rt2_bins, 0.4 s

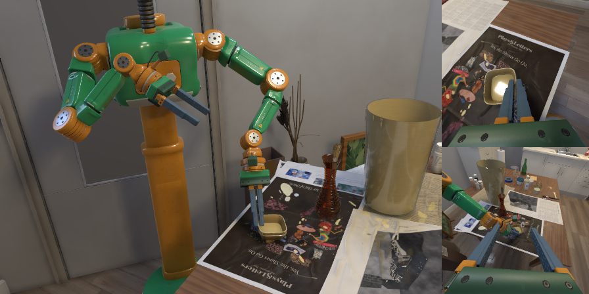R 316 78 327, 45 70 -55, 85 -53 2, 68. L 426 192 41, 63 -14 -77, -22 -97 0, 4. Camera 1212 -83 673, -88 21 -44, 26 96 -6

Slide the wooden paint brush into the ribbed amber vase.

0 128 128 128 128 128 128 39 118 144 132 129 131 80 239
